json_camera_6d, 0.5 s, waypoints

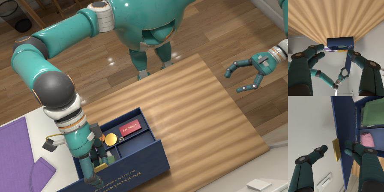R -111 190 440, 27 87 42, -16 -39 91, 44, tips 0 -31 146, 12 30 147, -12 30 146. L 360 -57 701, -69 55 46, 34 81 -47, 59, tips 0 39 145, 12 -38 147, -12 -37 147. Base. Camera 852, -9 -38 -92
{"right": {"position": [-0.111, 0.190, 0.440], "rotation": [-0.951, 0.309, -0.031, -0.156, -0.389, 0.908], "gripper": 0.044, "thumb": [0.000, -0.031, 0.146], "index": [0.012, 0.030, 0.147], "middle": [-0.012, 0.030, 0.146]}, "left": {"position": [0.360, -0.057, 0.701], "rotation": [0.636, 0.172, 0.752, 0.338, 0.814, -0.472], "gripper": 0.059, "thumb": [0.000, 0.039, 0.145], "index": [0.012, -0.038, 0.147], "middle": [-0.012, -0.037, 0.147]}, "base": [0.000, 0.000, 0.000]}

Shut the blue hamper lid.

{"right": {"position": [-0.131, 0.157, 0.463], "rotation": [-0.942, 0.332, -0.043, -0.192, -0.432, 0.881], "gripper": 0.043, "thumb": [0.000, -0.031, 0.146], "index": [0.012, 0.030, 0.147], "middle": [-0.012, 0.029, 0.147]}, "left": {"position": [0.360, -0.056, 0.702], "rotation": [0.636, 0.173, 0.752, 0.339, 0.813, -0.473], "gripper": 0.060, "thumb": [0.000, 0.039, 0.145], "index": [0.012, -0.038, 0.147], "middle": [-0.012, -0.038, 0.147]}, "base": [0.000, 0.000, 0.000]}
